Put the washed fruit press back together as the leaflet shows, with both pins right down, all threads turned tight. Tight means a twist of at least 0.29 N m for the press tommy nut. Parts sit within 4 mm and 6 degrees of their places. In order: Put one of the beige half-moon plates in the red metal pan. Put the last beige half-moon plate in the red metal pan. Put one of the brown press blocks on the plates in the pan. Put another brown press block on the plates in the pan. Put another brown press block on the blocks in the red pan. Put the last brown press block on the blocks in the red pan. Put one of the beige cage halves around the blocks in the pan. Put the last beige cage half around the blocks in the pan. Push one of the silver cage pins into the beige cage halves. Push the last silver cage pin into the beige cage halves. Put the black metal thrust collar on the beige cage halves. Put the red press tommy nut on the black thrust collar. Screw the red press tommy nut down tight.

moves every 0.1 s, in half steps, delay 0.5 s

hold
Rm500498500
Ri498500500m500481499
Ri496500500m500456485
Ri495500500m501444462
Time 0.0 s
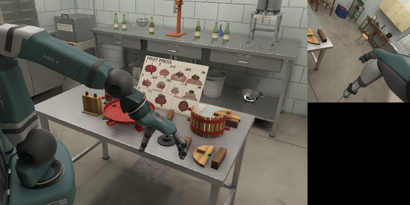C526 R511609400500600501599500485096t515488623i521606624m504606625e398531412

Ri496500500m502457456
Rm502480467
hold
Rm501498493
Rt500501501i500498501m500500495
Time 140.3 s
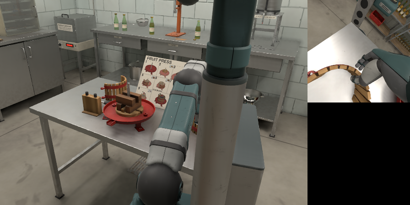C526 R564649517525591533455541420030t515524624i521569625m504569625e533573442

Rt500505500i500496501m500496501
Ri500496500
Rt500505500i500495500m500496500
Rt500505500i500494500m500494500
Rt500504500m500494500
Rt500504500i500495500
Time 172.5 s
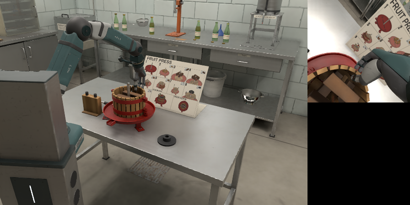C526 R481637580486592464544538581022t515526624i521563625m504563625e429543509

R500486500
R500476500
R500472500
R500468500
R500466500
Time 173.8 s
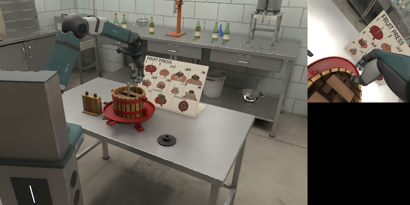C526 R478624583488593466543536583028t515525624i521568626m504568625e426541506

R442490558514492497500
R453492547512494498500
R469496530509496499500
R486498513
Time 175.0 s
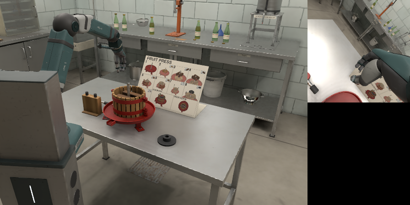C526 R453619611498599486533513594028t515525624i521568626m504568625e416540510

B443499512
B441499512
B443499510
B447500509
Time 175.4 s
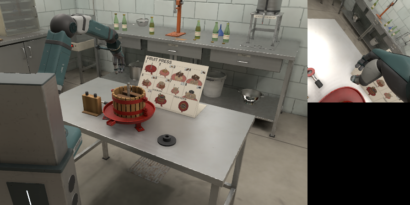C526 R451620603499599486532514594028t515525624i521568626m504568625e415540505

B456500508
B469500507
B482500505
hold
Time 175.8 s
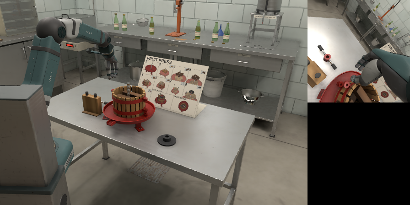C526 R444619580499599486528513595028t515525624i521568626m504568625e412540481

hold
hold
hold
hold
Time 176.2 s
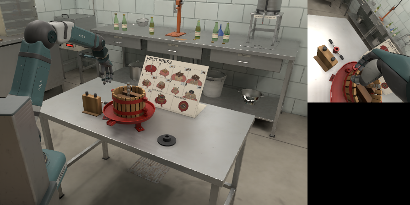C526 R441619563499599487526513596028t515525624i521568626m504568625e411540462

hold
R488510508503498499500
R474522515504496500500
R463530521506496501500
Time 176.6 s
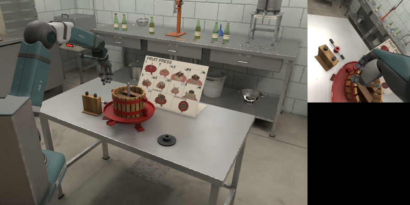C526 R440620563499599486526513596028t515525624i521568626m504568625e410540460

R457536525509494499500
R450540526511494500500
R449540528511494500500
R454536526509494499500
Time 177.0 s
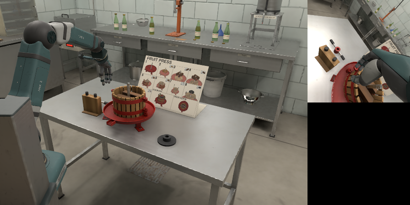C526 R439621564500599488525512596028t515525624i521568626m504568625e410540461

R463530521508496501500
R472520514506498501500
R483512510
R489506504502498501500
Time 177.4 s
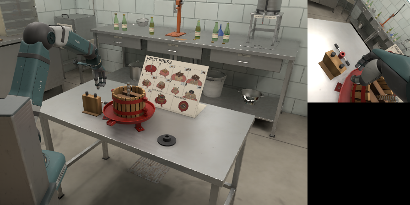C526 R429629570500600494521506598028t515525624i521568626m504568625e408541464

R495504502
R497502501
hold
hold
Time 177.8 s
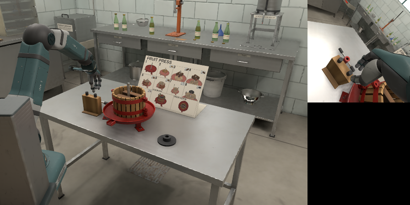C526 R422635574500600499518501598028t515525624i521568626m504568625e406543467

hold
R500512500
R500524500
R500530500
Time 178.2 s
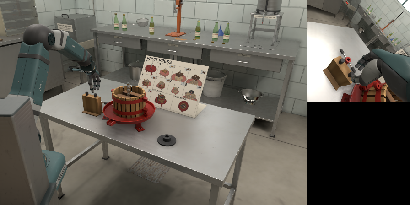C526 R421636575500600500518500598028t515525624i521568626m504568625e406544468

R500528500
R500522500
R500514500
R500506500
hold
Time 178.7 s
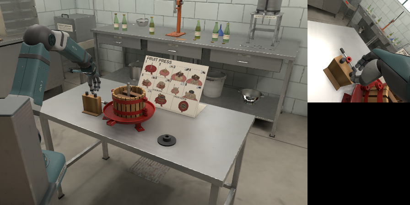C526 R421638575500600500518500598028t515525624i521568626m504568625e406544469

hold
R500500500
hold
hold
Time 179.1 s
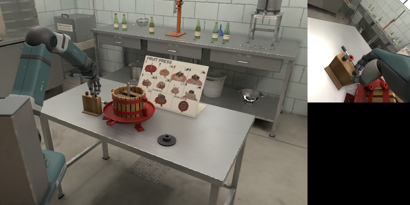C526 R421643575500600500518500598028t515525624i521568626m504568625e406546471

Rt500505500i500494500m500496500
hold
Rt500505500i500494500m500496500
Rt500504500i500494500m500496500
Rt500504500i500494500m500496500
Rt500504500i500494499m500496500
Rt500504500i500493499m500496500
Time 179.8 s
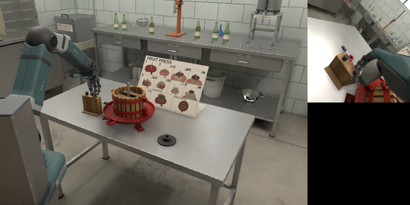C526 R421643575500600500518500598024t515527624i521565626m504566625e406546471

Rt500499500i500499499m500496500
Rt500501500i500499500m500501500
Rt501506498i500497499m500500499
Rt501512497i500494498m500499499
